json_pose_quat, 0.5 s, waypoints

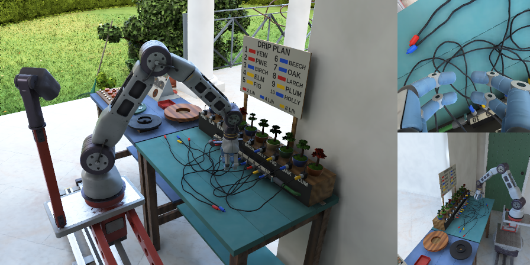R 102 -501 128, 6 -5 -100, 88 -47 8, 21, tips 18 -19 130, 18 19 130, -18 18 130, -18 -19 131. Base. Camera -831 299 915, 73 -50 -46, -56 -83 0
{"arm": {"position": [0.102, -0.501, 0.128], "rotation": [0.036, 0.858, 0.512, 0.015], "gripper": 0.021, "thumb": [0.018, -0.019, 0.130], "index": [0.018, 0.019, 0.130], "middle": [-0.018, 0.018, 0.130], "ring": [-0.018, -0.019, 0.131]}, "base": [0.000, 0.000, 0.000]}

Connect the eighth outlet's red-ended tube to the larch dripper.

{"arm": {"position": [0.057, -0.400, 0.073], "rotation": [0.083, 0.965, 0.247, 0.020], "gripper": 0.022, "index": [0.018, 0.018, 0.130], "middle": [-0.018, 0.018, 0.131]}}
